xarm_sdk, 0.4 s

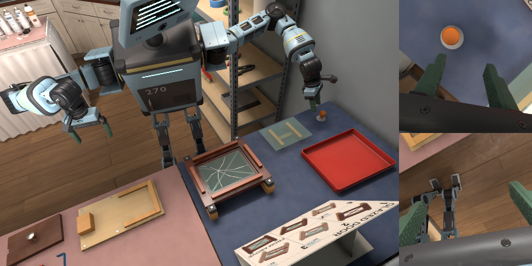R 358 -297 278, 1 0 -100, 0 -100 0, 110. L 258 682 93, 22 24 -94, 70 -71 -2, 50. Base. Camera 1036 62 904, -68 4 -73, 18 98 -11
right.set_servo_cartesian([357.8, -297.1, 277.9, -179.9, -0.3, 0.0])
right.set_gripper_position(850)
left.set_servo_cartesian([258.5, 682.1, 93.5, -178.9, -19.2, 44.2])
left.set_gripper_position(388)
base.move(0.0, 0.0, 0.0)

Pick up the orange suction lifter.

right.set_servo_cartesian([357.9, -297.1, 278.1, -179.9, -0.3, 0.0])
left.set_servo_cartesian([243.9, 702.9, 92.2, -179.7, -19.8, 50.0])
